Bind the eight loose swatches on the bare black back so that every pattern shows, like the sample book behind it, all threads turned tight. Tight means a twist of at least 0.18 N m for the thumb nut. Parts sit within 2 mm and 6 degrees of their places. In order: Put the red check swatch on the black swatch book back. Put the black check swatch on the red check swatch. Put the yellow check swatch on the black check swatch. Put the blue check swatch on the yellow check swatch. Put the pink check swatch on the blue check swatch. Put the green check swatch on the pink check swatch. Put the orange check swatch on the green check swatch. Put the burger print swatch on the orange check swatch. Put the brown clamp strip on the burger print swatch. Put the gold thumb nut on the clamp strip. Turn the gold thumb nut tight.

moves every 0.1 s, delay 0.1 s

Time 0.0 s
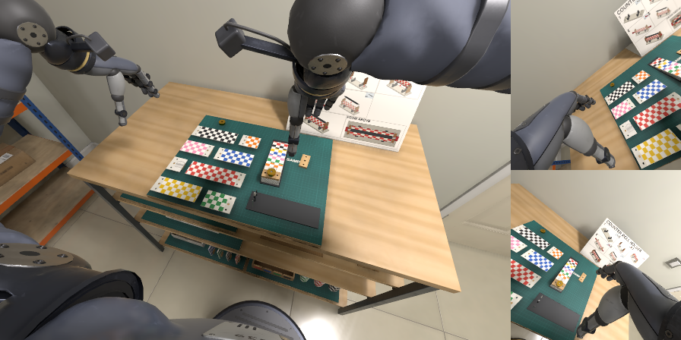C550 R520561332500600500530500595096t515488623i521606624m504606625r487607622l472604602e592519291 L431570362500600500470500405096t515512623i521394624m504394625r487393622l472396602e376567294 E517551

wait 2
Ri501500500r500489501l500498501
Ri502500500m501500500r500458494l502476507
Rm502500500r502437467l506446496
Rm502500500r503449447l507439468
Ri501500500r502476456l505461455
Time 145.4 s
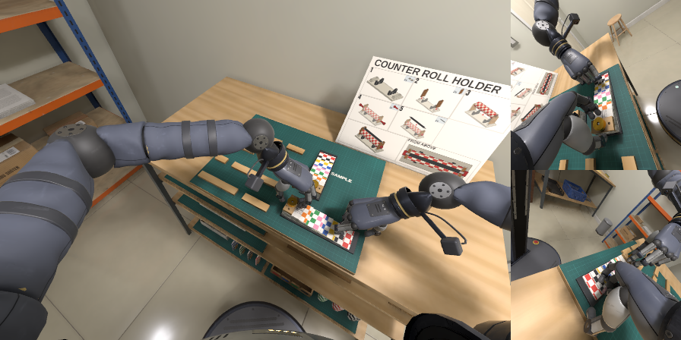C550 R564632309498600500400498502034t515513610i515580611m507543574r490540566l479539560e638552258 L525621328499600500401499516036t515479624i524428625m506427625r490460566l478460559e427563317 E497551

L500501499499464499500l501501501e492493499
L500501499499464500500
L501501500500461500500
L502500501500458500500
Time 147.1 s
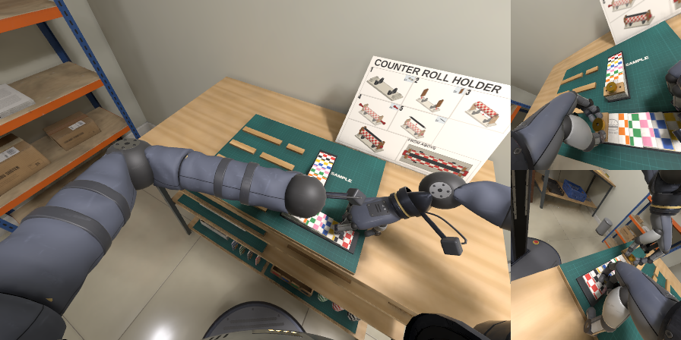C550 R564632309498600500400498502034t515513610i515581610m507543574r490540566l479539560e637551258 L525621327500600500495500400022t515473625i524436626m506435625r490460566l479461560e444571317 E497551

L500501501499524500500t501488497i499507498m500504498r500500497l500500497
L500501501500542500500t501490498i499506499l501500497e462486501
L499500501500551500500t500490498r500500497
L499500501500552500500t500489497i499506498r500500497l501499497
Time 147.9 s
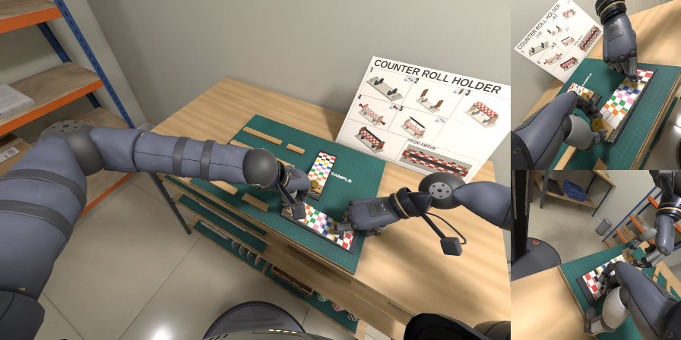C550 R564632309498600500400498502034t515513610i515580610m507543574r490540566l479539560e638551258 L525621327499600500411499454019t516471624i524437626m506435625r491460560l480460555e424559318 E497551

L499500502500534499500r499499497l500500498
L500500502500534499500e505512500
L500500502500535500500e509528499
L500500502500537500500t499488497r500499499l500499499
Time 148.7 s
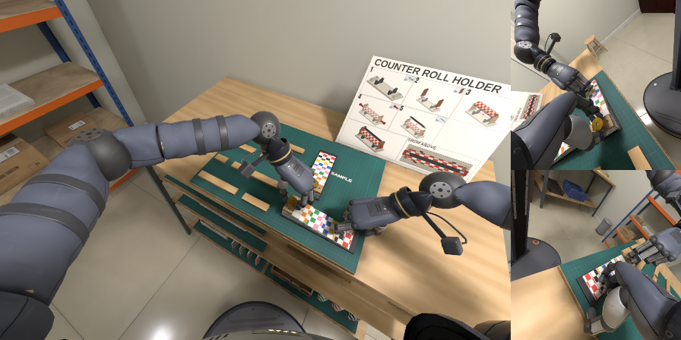C550 R564631309498600500400498502034t515513610i515581610m507543574r490540566l479539560e638551258 L525621328500600500420500560019t516470624i524436626m506435625r490458556l479459551e434566318 E497551

L501500501500553500500
L501500501500553501500
L501500501500553501500e556489493
L501500501500553501500t498489497m500505498
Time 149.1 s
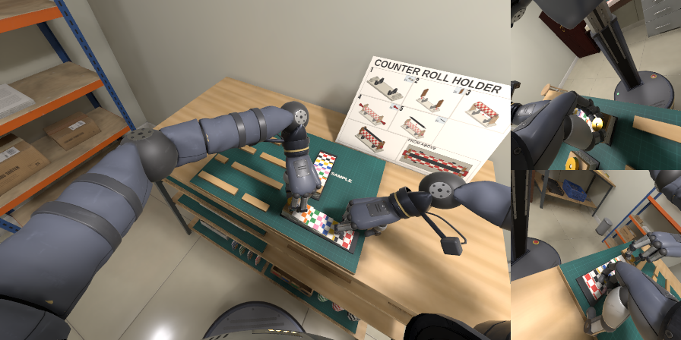C550 R564632309498600500400498502034t515513610i515580610m507543574r490540566l479539560e638551258 L525621328501600500484500599019t516470624i524436626m506435625r490458556l478458551e456566318 E497551

Ri499503502 L501500501500539501500t499495499i499503499m500502499
L501500500500519501500t500501500i500499500m500499500
L501499500t500502500i500498500m500498500
L500498501t500503500i500497500m500497500
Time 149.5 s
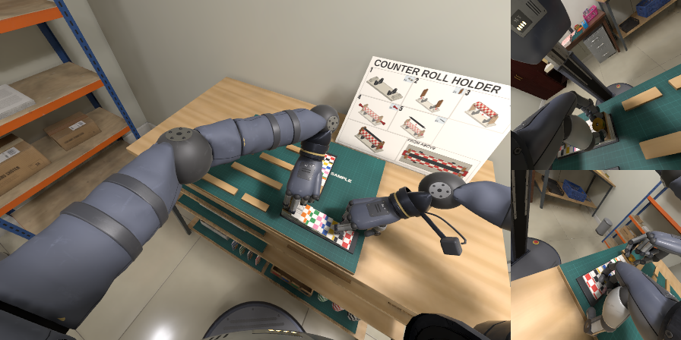C550 R564632309498600500400498502034t515513610i515581610m507543574r490540566l479539560e637552258 L525621328500600500537500593021t516471624i524435626m507435625r490458556l478458551e470563315 E497551

L500498501500485500500t500503500i500496500m500496500
L500499501500464500500t500505500i500493500m500494500r500502502l500501501e470505508
L499501501500451500500t499505500m500496500r500502506l501502505
L498501501499447500500r500501505l500502504e447508508
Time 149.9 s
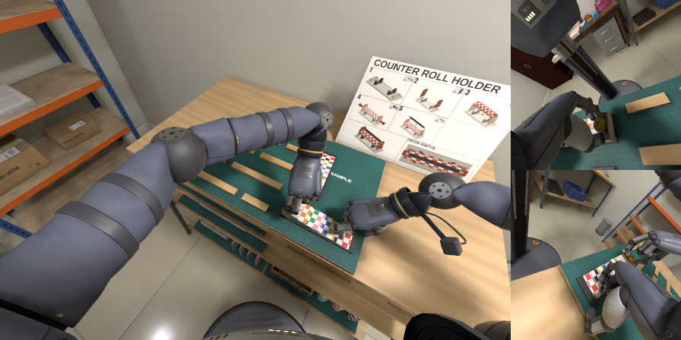C550 R564632309498600500400498502034t515513610i515581610m507543574r490540566l479539560e637551258 L525621328500600500515500599030t516475624i524431626m507430625r490458556l478459551e464563317 E497551

L499500500499447500500i499499499r500500504l500500505
L500500500500447500500r500500502l500501504
L500500500500447500500r500500502l501501504e447501499
L499500500500447499500r500500502
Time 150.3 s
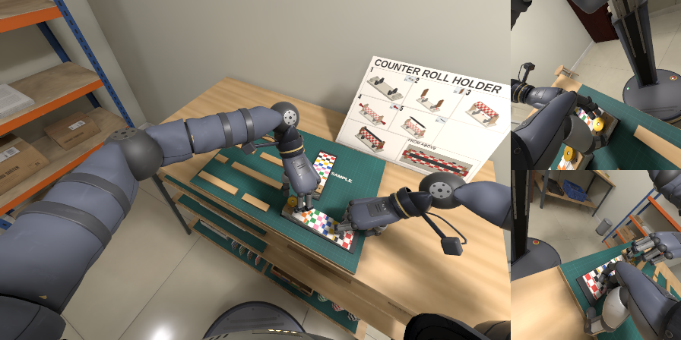C550 R564632309498600500400498502034t515513610i515581610m507543574r490540566l479539560e638551258 L525620328499600500442499581036t516479624i524427625m507428625r490459562l478460557e443566319 E497551

L499500500500451499500r500500502
L500500500500457499500r500500502e470485497
L501500500500460499500r500500502
L501500499500462499500
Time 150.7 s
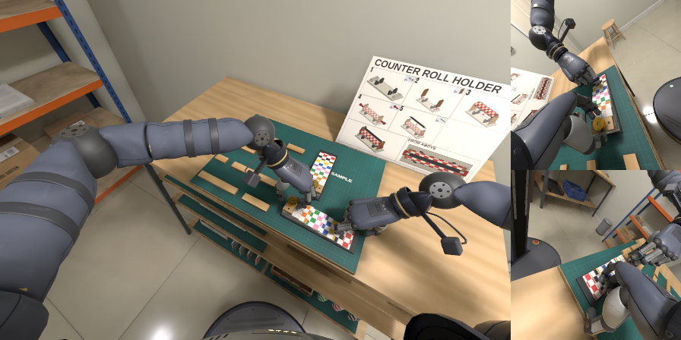C550 R565632309498600500400498502034t515513610i515580610m507543574r490540566l479539560e638551258 L525620328499600500403499523036t516479624i523427625m507428625r490460564l479461559e426562317 E497551

L501501499499463500500e492493499
Ri500502503 L500501500499463500500
L501501500500461500500
L501500501500459500500
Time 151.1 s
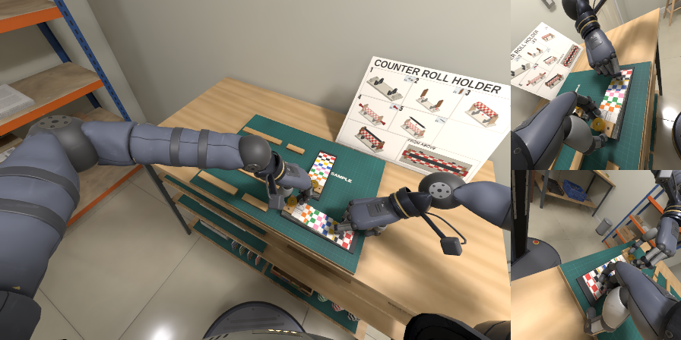C550 R564632309498600500400498502034t515513610i515581610m507543574r490540566l479539560e638551258 L525621327500600499405499469036t516479624i523427625m507428625r490460566l479461559e423559317 E497551

Ri499502503 L502500501500455500500
L502500501500450500500e530517503
L502500501500448500500
Ri499503503 L501500501500447501500t499499500
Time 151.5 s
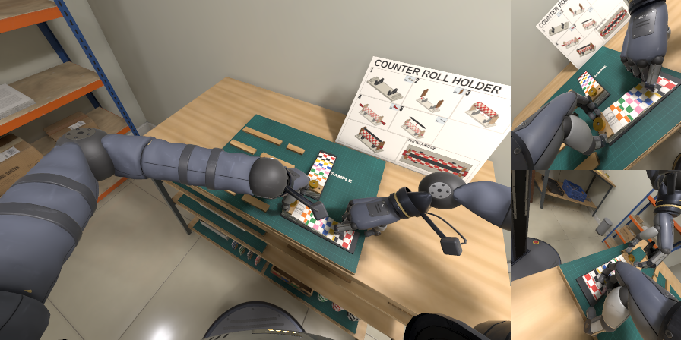C550 R564632309498600500400498502033t515513610i515580610m507543574r490540566l479539560e638551258 L525621327500600499443500418036t516479624i523427625m507428625r490460566l479461559e430565318 E497551

L501501501500460501500t499495500i500504500m500505500e538512499
L501503500501481501500t500495500
Lt500495500m500505500
Lt500496500i500504500m500505500
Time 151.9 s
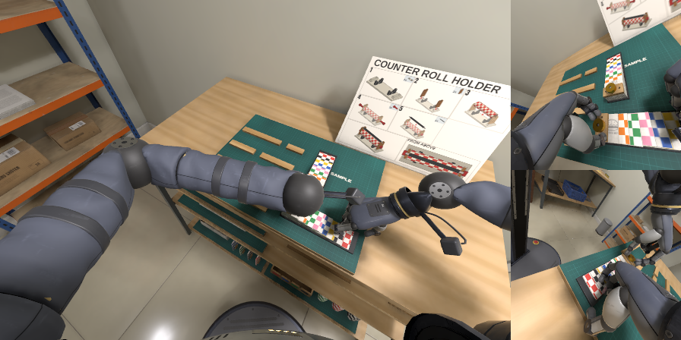C550 R564632309498600500400498502034t515513610i515581611m507543574r490540566l479539560e637551258 L525621328501600500494500400029t515475624i523430625m507431625r490460566l479461559e443571318 E497551

L500501501499500501500t500496500m500505500
Lt500496500i500504500m500505500
Lt500501500i500504500m500499500
L500501501500514500500t500501500m500499500
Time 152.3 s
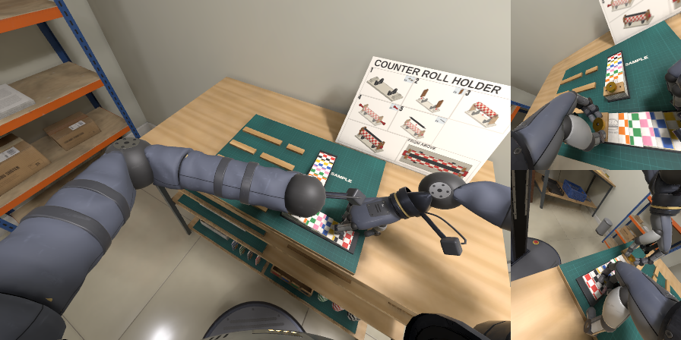C550 R564632309498600500400498502034t515513610i515580611m507543574r490540566l479539560e638551258 L525621327500600500495500400022t515472625i523434625m507435626r490460566l479461559e444571318 E497551

L500501501500534500500t500496499i501500500m500503499
L499501501500548500500t501490498i500502499m500506498r500500499l500499499e458485500
L499500501499552500500t501485496i499505498m499508497r500500497l501500497
L499500501499550499500t500485496i499506498m499508497e466480498
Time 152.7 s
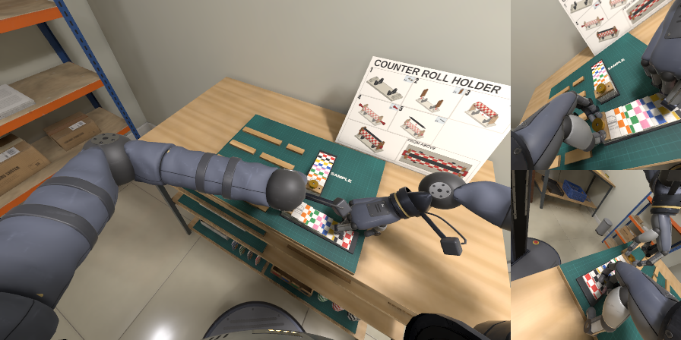C550 R564632309498600500400498502034t515513610i515580611m507543574r490540566l479539560e637551258 L525621328499600500455500411021t516472625i524435625m507435625r490460565l479461559e434567318 E497551

Ri500503502 L500500501500547499500t499486496r500500497l501500497e477472500
L500500501500544499500t498487496r500500497l500500497
L500500502499539500500m500508497
L500500502499535499500r500500497l500500498
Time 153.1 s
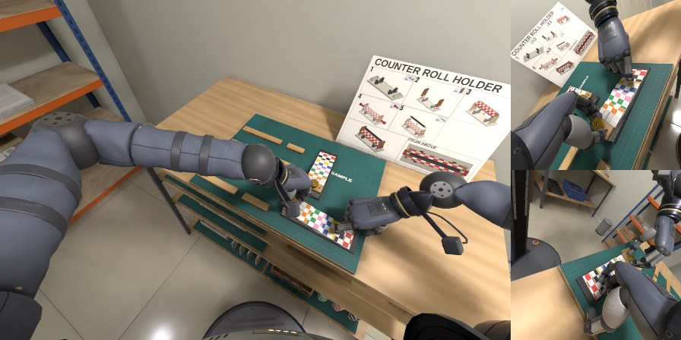C550 R564631309498600500400498502034t515513610i515580610m507543574r490540566l479539560e638551258 L525621327499600500408499461019t517470624i524436625m506436625r491460562l479461555e424556318 E497551

Ri499503502 L500500502500534499500
L500499502500535499500t497487496r499499497l500499498e506522499
L501500502500536500500t497488497
L501500502500539500500t497487496
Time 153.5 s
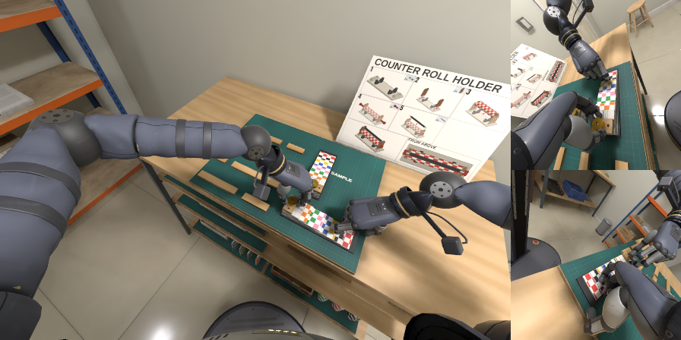C550 R564631309498600500400498502034t515513610i515581610m507543574r490540566l479539560e638551258 L525621328500600500401500510019t517470624i524436625m506436625r490460558l479461553e425558318 E497551

L500500501500545500500r500499499l500499499
L501500501500550500500
L501500501500552500500r500499499l500499499
Ri500502503 L501500501500553500500
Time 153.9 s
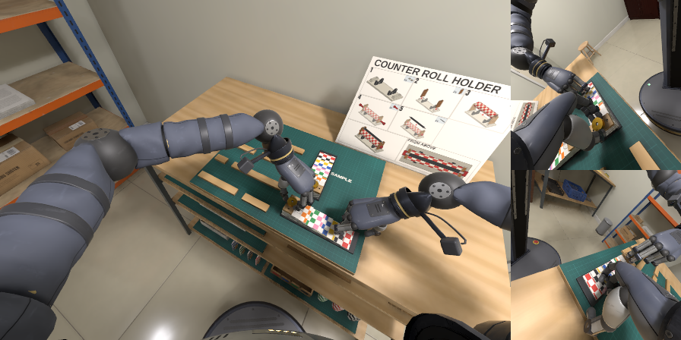C550 R564632309498600500400498502034t515513610i515581610m507543574r490540566l479539560e638551258 L525621328500600500426500567019t516470624i524436625m506436625r490458557l478459551e437566318 E497551

L501500501500553501500e557492498
L501500501500553501500
Ri499502503 L501500500500553501500
L501499500501547501500t498491498i499504499m500505498r500499500e543489491
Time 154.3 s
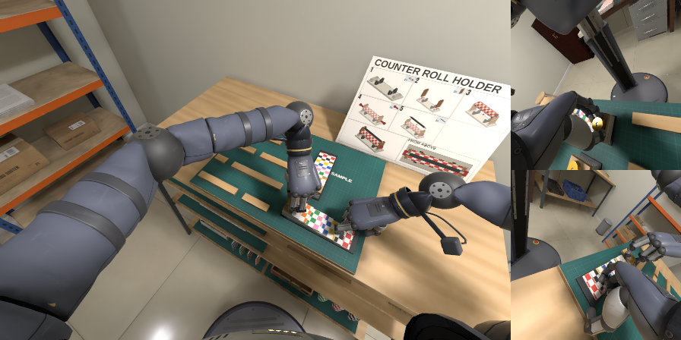C550 R564632309498600500400498502034t515513610i515580610m507543574r490540566l479539560e638551258 L525621328501600500494501600019t516470624i524436625m506436625r490458556l478459551e459565317 E497551

L501499500501529501500t499498500i500501500m500501500r500499500
L500499500501512501500t500501500i500499500m500499500r500501500
L500498501t500502500i500498500m500497500r500501500
L500498501500494501500t500503500i500496500m500496500
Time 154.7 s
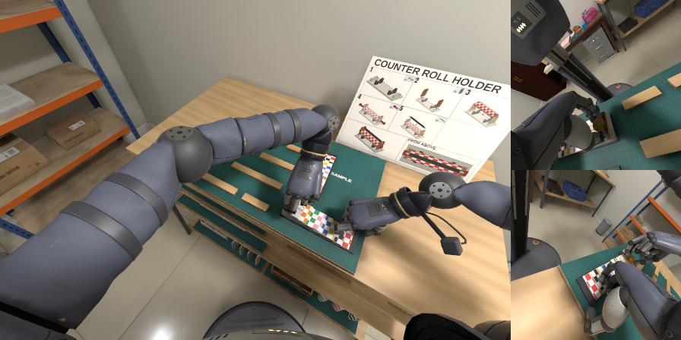C550 R564632309498600500400498502034t515513610i515580610m507543574r490540566l479539560e637551258 L525621328501600500538500593021t516472625i524435625m506435626r490458556l478459551e470562315 E497551

L500499501500474501500t500505500i500494500m500494500r500500501l500500501
Ri499503502 L499501501500457500500t500506500i500495500m500495500r500500503l500501503e461508509
L498501502500449500500r500501503
L498500501500447500500r500501507l501502505e446508507
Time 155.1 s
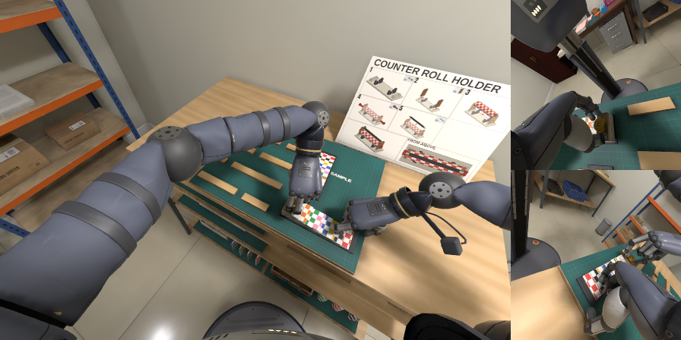C550 R564632309498600500400498502034t515513610i515581610m507543574r490540566l479539560e637551258 L525620328500600500506500600032t516476625i524429625m506429625r490458558l478459552e462563317 E497551

L500500500500446500500m501499500l501500504
L500500500500446500500l500500503e445501501
L500501500500447499500r500500502l500500502
L500500500500449499500r500500502l500501502
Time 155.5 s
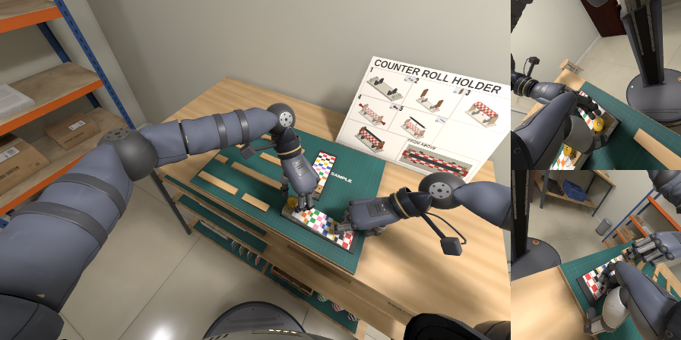C550 R564632309498600500400498502034t515513610i515581610m507543574r490540566l479539560e638551258 L525621328499600500434499575036t516479625i524428625m506428625r490460564l479460557e440566319 E497551

L500499500500454499500t499500500l500500502
L500500500500458499500l501500501e474480498
L501500500500461499500
L501500500499464500500e489488499
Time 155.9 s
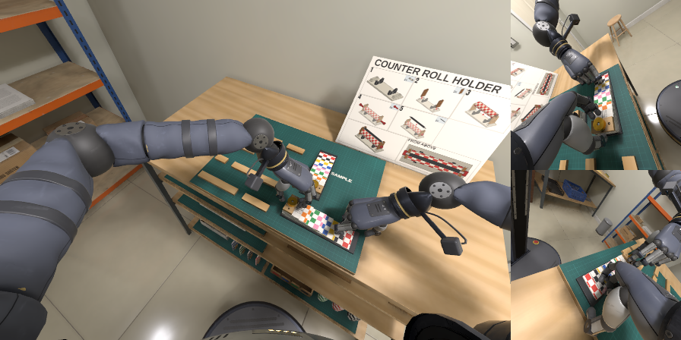C550 R565632309498600500400498502034t515513610i515580610m507543574r490540566l479539560e638551258 L525620328499600500401499517036t515479625i524428625m507428625r490460566l478461559e426561317 E497551

L500501499499465500500
L500501500500463500500
L501500500500460500500
Ri500502503 L502500501500458500500
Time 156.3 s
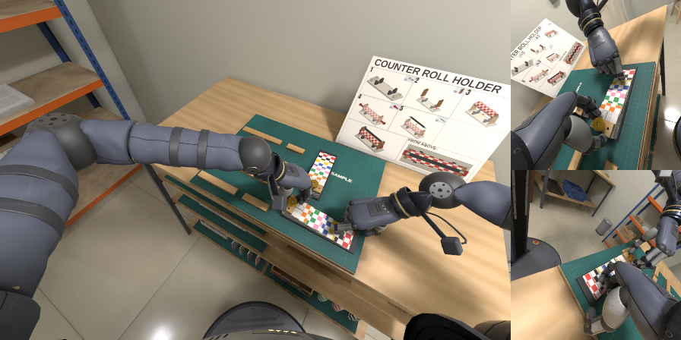C550 R564632309498600500400498502034t515513610i515581610m507543574r490540566l479539560e638551258 L524620328499600500407499465036t515479625i524428625m507428625r490460566l479461559e423558317 E497551

L502500501500453500500
L501500501500449500500
Ri499502503 L501500501500447500500e542516502
L501501501500450501500t500495500i500503501m500505500
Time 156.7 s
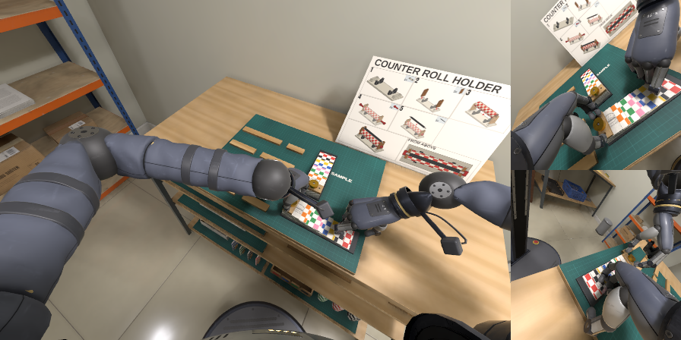C550 R564632309498600500400498502034t515513610i515580610m507543574r490540566l479539560e638551258 L525620327501600499449500414036t515479625i524428625m507428625r490460566l479461559e432566318 E497551

L501502501501468502500t500494500i500504501
L500503500500488502500i500505500m500505500
Lt500495500i500507500m500505500
Lt500495500i500507500m500505500
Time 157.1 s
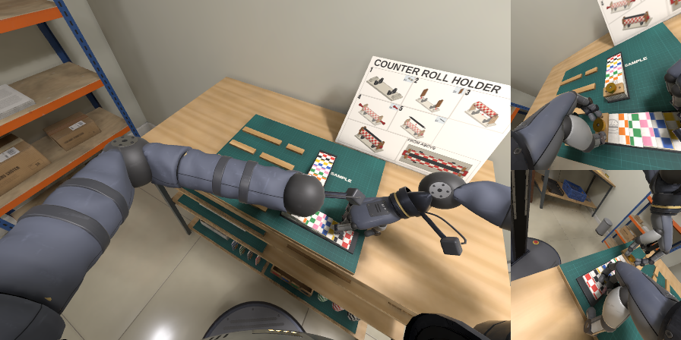C550 R564632309498600500400498502034t515513610i515581611m507543574r490540566l479539560e637551258 L525621328500600500494500400027t515474625i524432626m507432625r490460566l479461559e443570318 E497551

L501501501500500500500t500495500i500506500m500506500
Lt500498499i499503499m500501499
L501501500500504500500t501493497i499504498m500503498r500500499
L500501500500522500500t502487496i499506498m499505498r500500497l500500497
